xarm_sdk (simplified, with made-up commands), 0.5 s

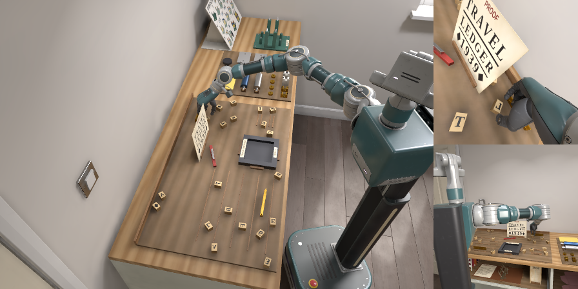R 570 -541 913, -1 0 -100, 98 17 -1, 23, tips 15 20 125, 15 73 125, 6 43 74, -10 40 66, -22 39 59. Base. Camera 670 630 2030, -8 -65 -75, -99 15 -2
arm.set_servo_cartesian([569.8, -541.0, 913.2, -179.6, 0.0, 100.0])
arm.set_gripper_position(200)
arm.move_thumb(15.2, 20.5, 124.7)
arm.move_index(15.0, 72.8, 124.9)
arm.move_middle(6.1, 43.4, 74.1)
arm.move_ring(-10.1, 40.3, 66.0)
arm.move_little(-21.6, 39.1, 59.3)
base.move(0.0, 0.0, 0.0)

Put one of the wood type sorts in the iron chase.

arm.set_servo_cartesian([571.6, -536.7, 903.1, -180.0, 0.6, 100.4])
arm.set_gripper_position(202)
arm.move_thumb(14.5, 20.3, 124.0)
arm.move_index(14.7, 73.0, 124.8)
arm.move_middle(6.0, 43.5, 74.6)
arm.move_ring(-9.9, 40.4, 65.7)
arm.move_little(-21.3, 39.4, 59.2)
base.move(0.0, -0.3, 0.0)
